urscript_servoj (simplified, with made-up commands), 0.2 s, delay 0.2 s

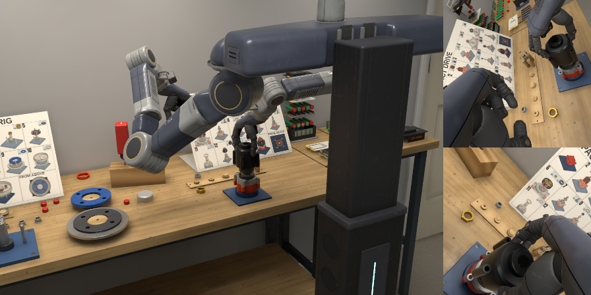R joints 21 72 -98 108 35 -81 81, 436 7 167, -2 0 -100, 98 19 -2, 59, tips 15 11 124, 24 84 126, 6 85 125, -10 43 56, -22 42 51. L joints 43 56 -41 88 76 -103 -44, 496 204 274, 0 -1 -100, -32 95 -1, 9, tips 18 -30 107, 18 -64 108, 6 -43 74, -10 -40 66, -21 -39 60. Torso joints 669. Base. Camera -891 692 743, 85 -39 -36, -42 -91 -2
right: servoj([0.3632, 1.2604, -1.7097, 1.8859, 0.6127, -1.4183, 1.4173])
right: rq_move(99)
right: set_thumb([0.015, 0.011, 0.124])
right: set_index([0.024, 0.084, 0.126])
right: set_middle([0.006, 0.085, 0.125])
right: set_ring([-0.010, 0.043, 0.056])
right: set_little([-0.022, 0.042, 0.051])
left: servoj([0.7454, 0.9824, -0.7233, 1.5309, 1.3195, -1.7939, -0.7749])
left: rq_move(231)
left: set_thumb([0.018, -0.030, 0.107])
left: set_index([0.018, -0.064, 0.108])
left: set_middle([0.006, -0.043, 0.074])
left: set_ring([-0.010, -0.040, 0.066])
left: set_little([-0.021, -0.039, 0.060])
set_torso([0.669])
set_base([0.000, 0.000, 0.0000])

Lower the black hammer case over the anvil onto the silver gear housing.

right: servoj([0.3819, 1.2000, -1.7732, 1.8499, 0.5337, -1.3618, 1.4247])
right: rq_move(137)
right: set_thumb([0.016, 0.031, 0.122])
right: set_index([0.023, 0.074, 0.125])
right: set_middle([0.006, 0.075, 0.123])
right: set_ring([-0.010, 0.044, 0.055])
right: set_little([-0.021, 0.042, 0.051])
left: rq_move(232)
left: set_little([-0.021, -0.039, 0.059])
set_base([0.000, 0.000, 0.0001])
